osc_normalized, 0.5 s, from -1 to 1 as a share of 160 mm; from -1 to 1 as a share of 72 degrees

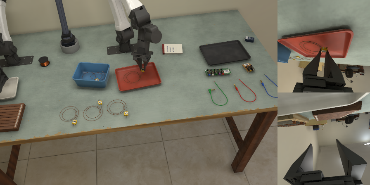R 362 -299 901, 97 4 -24, -6 100 -7, 75. L 266 372 833, 47 -19 -86, 35 94 -1, 15. Camera 1164 285 1692, -66 4 -75, 12 99 -5

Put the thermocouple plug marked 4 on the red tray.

[0.000, 0.000, 0.000, 0.000, 0.000, 0.000, -1.00, 0.008, 0.003, -0.081, 0.000, -0.002, 0.000, 0.74]
